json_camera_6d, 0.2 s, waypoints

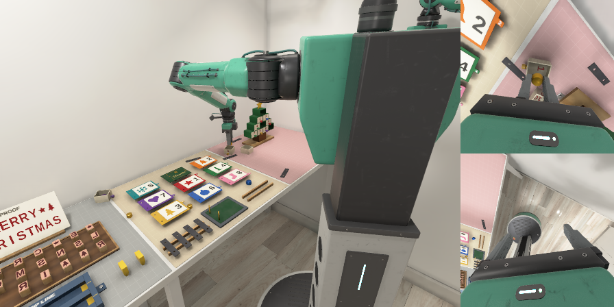R 724 -358 937, 6 90 43, 98 4 -20, 110. L -2 -65 1365, 5 90 42, 29 -42 86, 24. Base. Camera 1366, -6 -90 -43
{"right": {"position": [0.724, -0.358, 0.937], "rotation": [0.200, -0.431, 0.880, 0.978, 0.037, -0.204], "gripper": 0.110}, "left": {"position": [-0.002, -0.065, 1.365], "rotation": [-0.956, -0.076, 0.283, 0.287, -0.421, 0.860], "gripper": 0.024}, "base": [0.000, 0.000, 0.000]}

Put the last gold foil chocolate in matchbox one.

{"right": {"position": [0.724, -0.358, 0.937], "rotation": [0.200, -0.431, 0.880, 0.978, 0.037, -0.204], "gripper": 0.110}, "left": {"position": [-0.011, -0.046, 1.374], "rotation": [-0.956, -0.076, 0.284, 0.289, -0.422, 0.859], "gripper": 0.023}, "base": [0.000, 0.000, -0.001]}
